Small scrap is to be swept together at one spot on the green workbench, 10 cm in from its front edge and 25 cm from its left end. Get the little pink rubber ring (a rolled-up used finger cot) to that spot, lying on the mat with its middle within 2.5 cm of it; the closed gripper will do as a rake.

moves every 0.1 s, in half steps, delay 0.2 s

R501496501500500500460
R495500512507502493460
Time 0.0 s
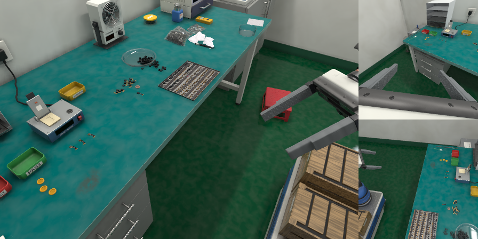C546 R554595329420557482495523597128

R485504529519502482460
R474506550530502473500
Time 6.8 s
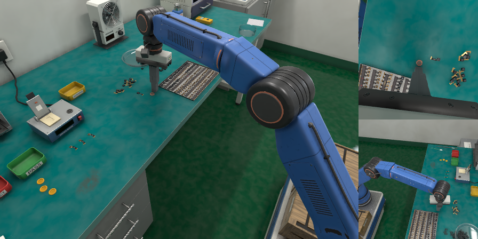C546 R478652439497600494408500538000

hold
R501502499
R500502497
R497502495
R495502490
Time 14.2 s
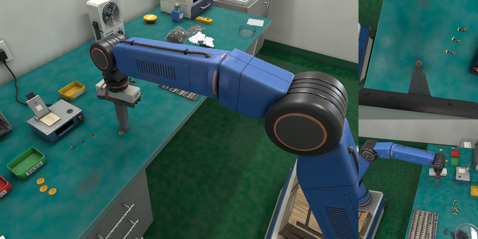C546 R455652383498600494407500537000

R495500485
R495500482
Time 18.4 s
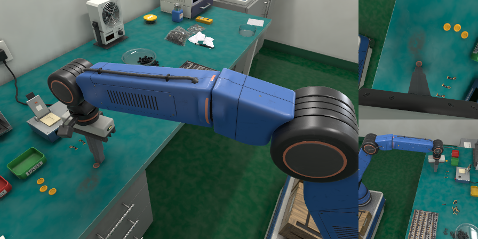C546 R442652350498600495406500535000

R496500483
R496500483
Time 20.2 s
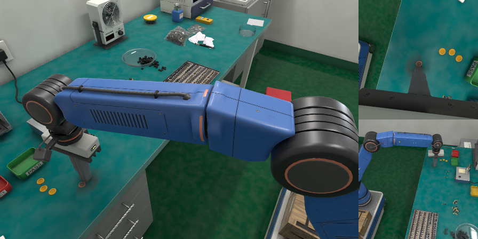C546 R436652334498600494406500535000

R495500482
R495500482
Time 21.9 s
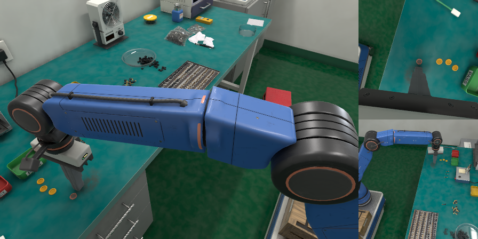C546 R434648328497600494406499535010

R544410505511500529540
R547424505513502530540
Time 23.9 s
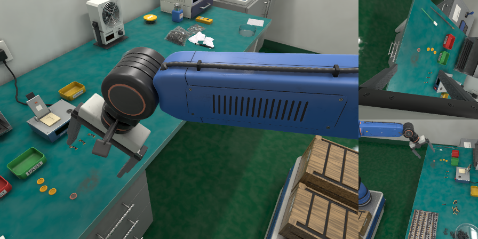C546 R454618329453587513418451531128

hold
hold
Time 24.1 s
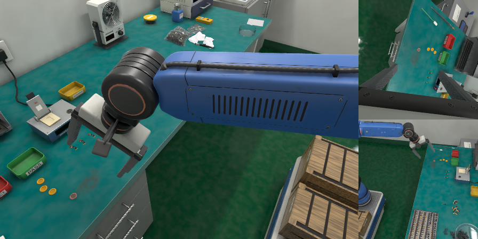C546 R454618329453587513418451531128

hold
hold
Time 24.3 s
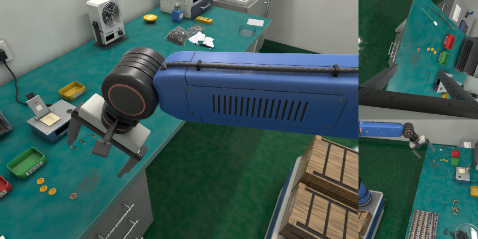C546 R454618329453587513418451531128

hold
hold
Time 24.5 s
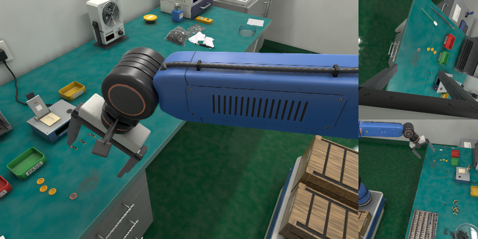C546 R454618329453587513418451531128

done
